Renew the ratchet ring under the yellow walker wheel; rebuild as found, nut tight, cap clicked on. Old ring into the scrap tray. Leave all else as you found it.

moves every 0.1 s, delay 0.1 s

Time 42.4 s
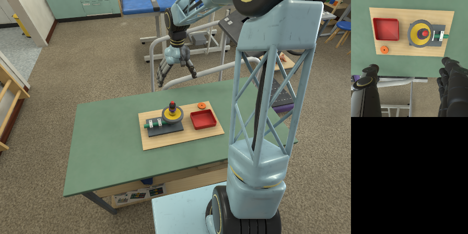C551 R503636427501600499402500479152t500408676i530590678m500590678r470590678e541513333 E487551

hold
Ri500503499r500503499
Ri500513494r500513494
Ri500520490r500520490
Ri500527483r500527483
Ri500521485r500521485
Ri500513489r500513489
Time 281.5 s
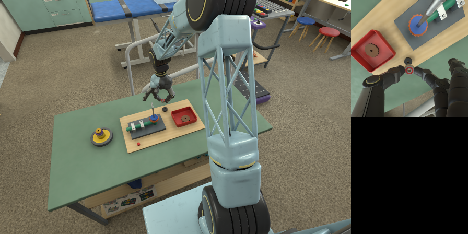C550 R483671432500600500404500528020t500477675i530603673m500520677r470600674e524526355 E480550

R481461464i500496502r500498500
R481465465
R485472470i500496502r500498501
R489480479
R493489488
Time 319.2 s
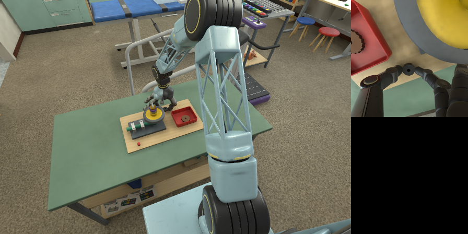C550 R485696436501600500401501511029t500470676i530620661m500523678r470624657e524540371 E480550

Ri500494504r500492506
R499501500t500508498i500496503m500489497r500492506
R500499500i500498501r500492506
R500492500i500500499r500492505
R500482500i500501499r500492505
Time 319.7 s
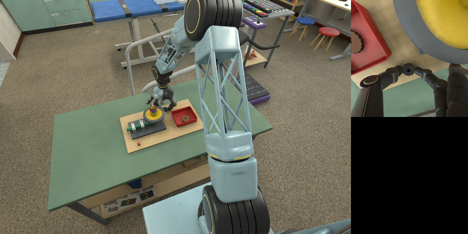C550 R485696436501600500401501510027t500472675i530608670m500522678r470612667e524540371 E480550

R500468500i500503498m500489496r500493504
R500455499r500492504
R499446498
R498442495r500495503
R495446491500498500500i500503498r500495502
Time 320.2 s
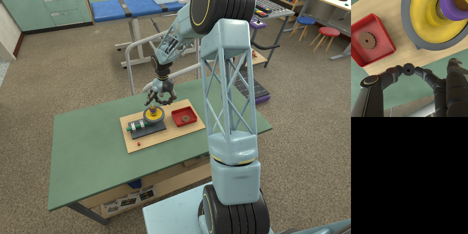C550 R485678436500600500401500511027t500472676i530605672m500522678r470600674e527531362 E480550

R493455488499494500500
R493466487499484500500
R494477488499470500500
R494483487500460500500
R494486487500456500500
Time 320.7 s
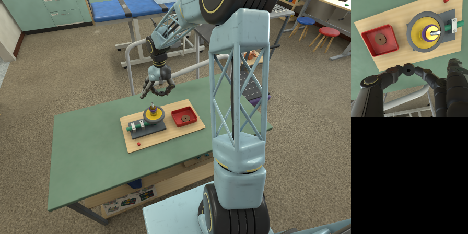C550 R482657431500600500401500488027t500472676i530605672m500522678r470595676e531521350 E480550

R493486486500456500500
R493487485500456500500
R492489484500456499500
R492491484500456499500
R491491484500456500500
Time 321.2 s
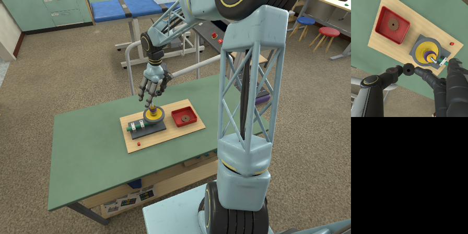C550 R478651423500600500438500422027t500472676i530605672m500522678r470595676e538519347 E480550

R492491483500456500500
R492491483500456500500
R491492483500456500500
R491492483499456500500
R492492483500456500500e516503503
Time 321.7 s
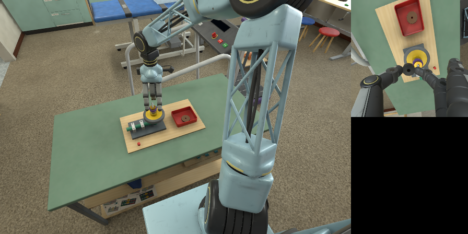C550 R474646415500600501511501401027t500472676i530605672m500522678r470595676e545517345 E480550

R491494482500461500500
R490497480500470500500
R491503482499481500500e511506507
R494509488e512510512
R499511496
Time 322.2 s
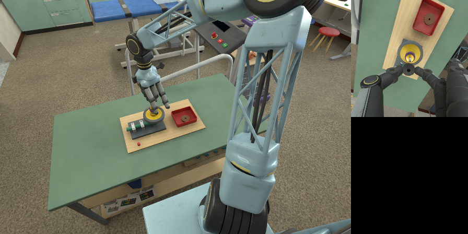C550 R469644406500600500566500425027t500472676i530605672m500522678r470595676e551519346 E480550

R499508498
hold
R500501500
hold
hold
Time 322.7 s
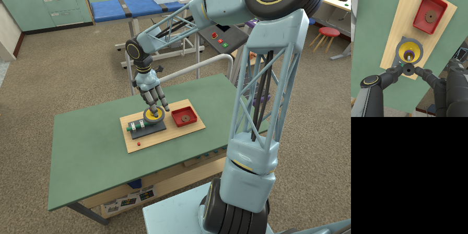C550 R469647404500600500567500426027t500472676i530605672m500522678r470595676e552521349 E480550

hold
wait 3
R503501502
R506501505500499500500
R508502507
R508502507
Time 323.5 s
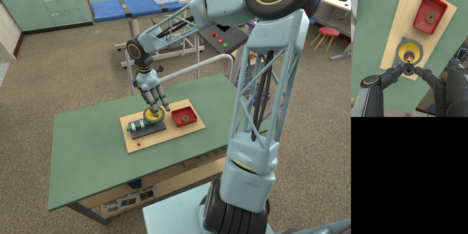C550 R470648405500600500567500426027t500472676i530605672m500522678r470595676e553521349 E480550

R506502505
R503502503
R501502501
R500503500
R500503500
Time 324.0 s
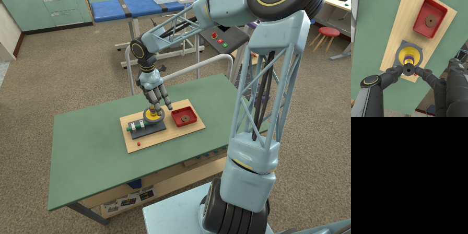C550 R472649407500600499567500426027t500472676i530605672m500522678r470595676e554522350 E480550

R500504500
R500504500
R500503500
R500503500
R500503500
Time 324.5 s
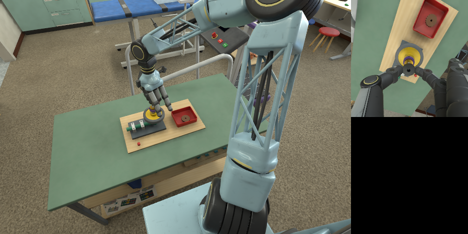C550 R472651407500600500567500426027t500472676i530605672m500522678r470595676e554523351 E480550

hold
hold
hold
R500504500
R500509500
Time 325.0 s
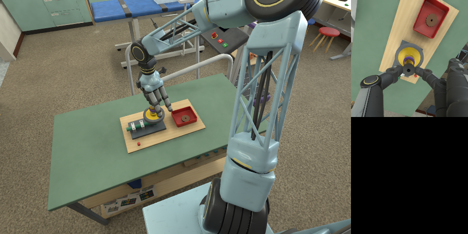C550 R472651407500600500567500426027t500472676i530605672m500522678r470595676e554523352 E480550

R500512500
R500510500
R500507500
R500505500
hold
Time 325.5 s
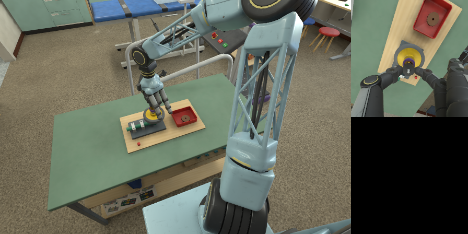C550 R472656407500600499567500426027t500472676i530605672m500522678r470595676e553525354 E480550

hold
R501501500500514500500t500508498m500488496
R500501500500529500500t500509497m500487495
R500501500500542500500
R500501500500548500500r500499500
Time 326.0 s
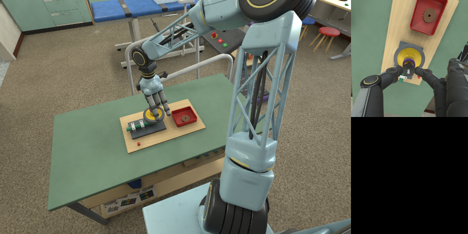C550 R472656407500600500553500415027t500472676i530605672m500521677r470595676e551523352 E480550

R500501500500551500500m500486496
R500500500500552500500
R500500501500551500500
R501501501499551500500
R501501501499551500500
